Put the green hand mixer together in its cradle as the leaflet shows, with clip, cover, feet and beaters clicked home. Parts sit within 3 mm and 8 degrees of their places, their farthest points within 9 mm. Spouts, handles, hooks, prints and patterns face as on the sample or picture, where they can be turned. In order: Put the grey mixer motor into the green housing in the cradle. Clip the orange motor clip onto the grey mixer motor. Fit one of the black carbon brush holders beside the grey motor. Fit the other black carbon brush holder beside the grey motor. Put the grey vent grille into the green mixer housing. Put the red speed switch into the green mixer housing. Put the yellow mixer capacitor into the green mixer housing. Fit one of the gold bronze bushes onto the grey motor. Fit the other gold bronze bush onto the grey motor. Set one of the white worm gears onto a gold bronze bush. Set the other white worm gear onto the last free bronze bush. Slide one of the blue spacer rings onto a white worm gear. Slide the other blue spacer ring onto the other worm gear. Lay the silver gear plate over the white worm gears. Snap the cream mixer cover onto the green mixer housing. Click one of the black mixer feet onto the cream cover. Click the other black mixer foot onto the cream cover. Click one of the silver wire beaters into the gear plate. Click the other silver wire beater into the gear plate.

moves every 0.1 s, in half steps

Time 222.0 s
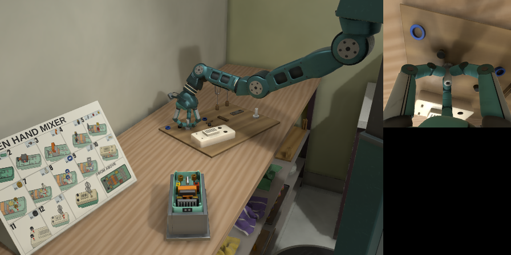C526 R494668593500600500592500539010t500488637i512507637m488507637e564610561

Rt500512490i482490484m517490484
Rt500520481i474485470m526485470
R500498500t500522480i472484467m528484467
R500486500
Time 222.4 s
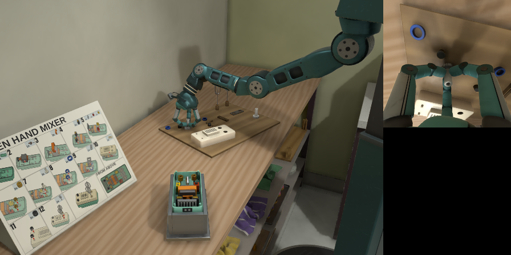C526 R494668593500600500592500539008t500489635i512507636m489507636e564610561

R500474500t500521480
R500466500
R500468500
R500480500
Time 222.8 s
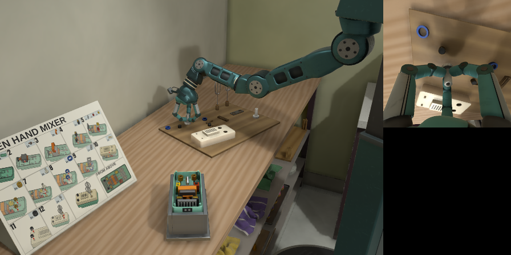C526 R494661593500600500592500540008t500489635i512507636m489507636e564610561

hold
R500498500
hold
R500498500
R500490500
R500478500
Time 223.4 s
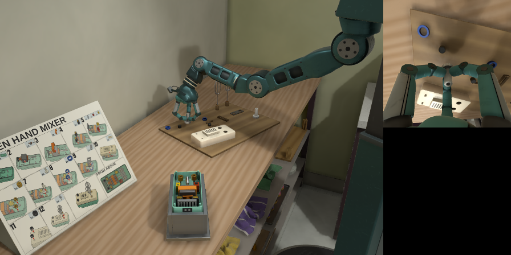C526 R494660592500600500592500539008t500489635i512507636m489506636e564609561

R500468498
R499466488500498500500
R497466452500494500500
R495468416500490500500
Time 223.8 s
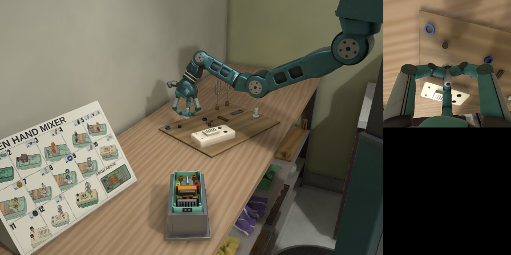C526 R494653589500600500591500541008t500489635i512507636m489506636e563610559

R499472396500486500500
R505476391500486500500
R513480391500486498500
R517480393500486498500
